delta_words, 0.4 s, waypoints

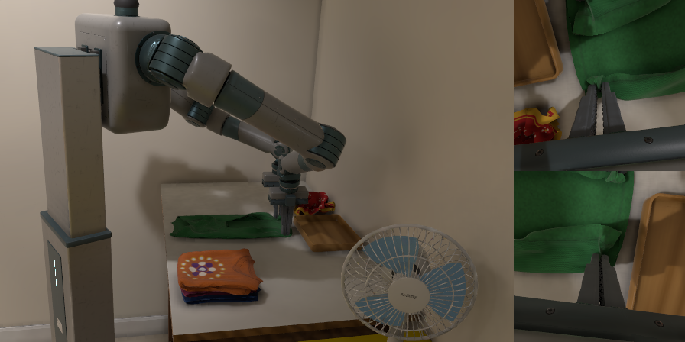R 141 743 1580, 1 100 9, 99 -3 15, 3. L 121 741 1718, 1 100 -3, -99 1 -16, 9. Base. Camera 1539, 2 32 95, 100 -5 0

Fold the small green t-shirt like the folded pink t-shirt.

R left 7 up 19 near 2 tipaway 1 open 2 L left 8 up 17 near 1 tipaway 1 tipright 2 close 1 B500500500
